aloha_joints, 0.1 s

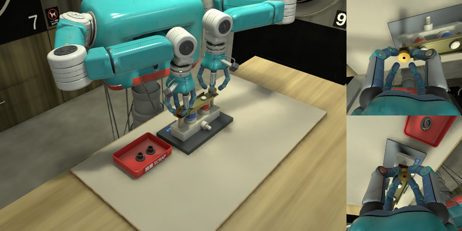R joints 90 42 -67 105 -85 95 92, 424 -95 913, 0 0 -100, -98 18 0, 23, tips 0 -17 123, 18 0 123, 0 19 122, -18 0 123. L joints 96 38 -70 110 -81 92 50, 381 60 924, 0 0 -100, 75 -67 0, 35, tips 0 24 124, 24 0 123, 0 -24 123, -24 0 124. Torso joints 344. Base. Camera 1110 -539 1477, -69 42 -58, 52 85 -1
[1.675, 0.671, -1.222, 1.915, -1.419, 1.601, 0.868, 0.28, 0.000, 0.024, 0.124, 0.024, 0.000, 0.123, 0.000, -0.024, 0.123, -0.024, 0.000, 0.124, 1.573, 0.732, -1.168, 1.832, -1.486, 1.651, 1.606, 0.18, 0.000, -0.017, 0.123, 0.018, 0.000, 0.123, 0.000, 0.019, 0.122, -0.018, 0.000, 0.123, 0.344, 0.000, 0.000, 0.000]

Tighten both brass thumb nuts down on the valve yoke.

[1.705, 0.683, -1.264, 1.918, -1.399, 1.563, 1.395, 0.28, 0.000, 0.025, 0.124, 0.023, 0.000, 0.123, 0.000, -0.024, 0.123, -0.023, 0.000, 0.124, 1.586, 0.734, -1.183, 1.833, -1.477, 1.640, 2.131, 0.06, 0.000, -0.010, 0.120, 0.006, 0.000, 0.117, 0.000, 0.008, 0.117, -0.005, 0.000, 0.117, 0.345, 0.000, 0.000, 0.000]
